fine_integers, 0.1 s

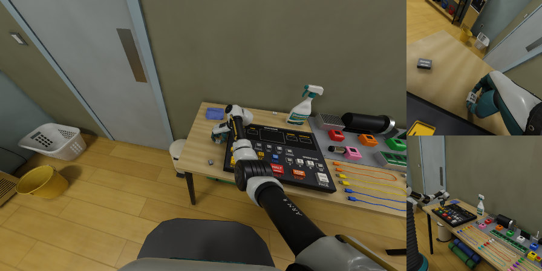R 599 -57 19, 0 0 -100, 21 98 0, 11, tips 15 29 124, 15 66 125, 6 44 73, -10 40 65, -21 39 59. Base. Camera 78 2 649, 66 4 -75, 5 -100 0
59918,-5663,1891,-3354,-31215,45,1102,1518,2865,12406,1518,6564,12503,631,4369,7261,-974,4048,6499,-2118,3913,5860,0,0,0

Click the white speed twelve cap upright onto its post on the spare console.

59889,-5758,4485,-3423,-31201,36,0,1535,3810,12151,1654,5619,12250,630,4367,6976,-974,4047,6200,-2030,3914,5595,4,-14,1
